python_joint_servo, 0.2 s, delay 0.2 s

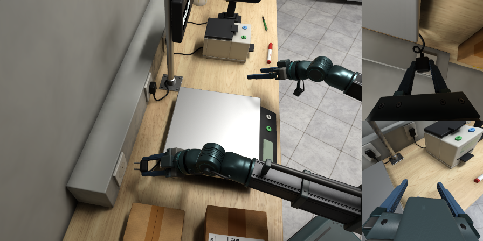R joints -18 73 115 0 -35 18, 796 71 108, 78 25 -58, 12 -96 -25, 80. L joints 34 106 97 -7 -37 33, 696 634 103, 61 51 -60, -77 55 -32, 35. Torso joints 658. Camera 312 773 887, 48 -34 -81, -57 -82 1
right.servo_j([-0.313, 0.073, 0.115, -0.003, -0.615, 0.315])
right.gripper.move(0.080)
left.servo_j([0.600, 0.106, 0.097, -0.127, -0.647, 0.574])
left.gripper.move(0.035)
torso.move(0.658)

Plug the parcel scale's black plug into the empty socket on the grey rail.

left.servo_j([0.601, 0.117, 0.108, -0.236, -0.660, 0.303])
left.gripper.move(0.000)
